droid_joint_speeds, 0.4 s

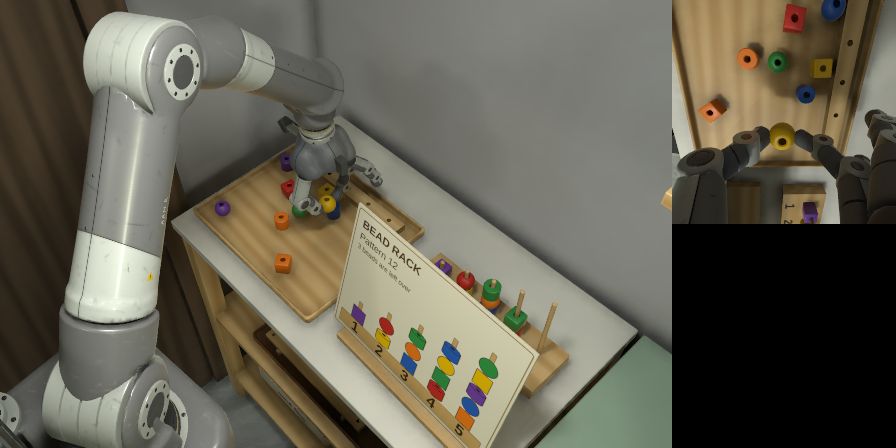R joints -26 35 -11 102 -5 48 5, 604 162 116, 6 0 -100, 99 -11 6, 25, tips 0 -27 176, 30 100 175, 0 21 178, -30 98 175. Torso joints 722. Base. Camera -20 -485 1116, 45 45 -77, 67 -74 -5

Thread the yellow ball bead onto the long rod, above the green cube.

[0.47, -0.06, -0.01, -0.09, -0.03, 0.17, -0.53, 0.93, 0.000, 0.000, 0.000, 0.000, 0.000, 0.000, 0.000, 0.000, 0.000, 0.000, 0.000, 0.000, 0.000, 0.000, 0.000, 0.000]
